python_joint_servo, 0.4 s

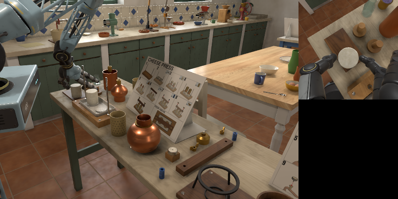R joints -29 61 49 120 53 -35 6, 286 639 73, 12 48 -87, 97 -25 -1, 67, tips 0 -47 176, 30 125 157, 0 44 178, -30 125 157. Torso joints 585. Camera 336 -713 580, 26 87 -42, 96 -28 0
arm.servo_j([-0.505, 1.069, 0.852, 2.099, 0.930, -0.603, 0.109])
arm.gripper.move(0.067)
arm.move_thumb(0.000, -0.047, 0.176)
arm.move_index(0.030, 0.125, 0.157)
arm.move_middle(0.000, 0.044, 0.178)
arm.move_ring(-0.030, 0.125, 0.157)
torso.move(0.585)

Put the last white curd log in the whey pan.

arm.servo_j([-0.502, 1.080, 0.855, 2.097, 0.919, -0.610, 0.110])
arm.gripper.move(0.042)
arm.move_thumb(0.000, -0.038, 0.176)
arm.move_index(0.030, 0.124, 0.157)
arm.move_middle(0.000, 0.035, 0.178)
arm.move_ring(-0.030, 0.124, 0.157)
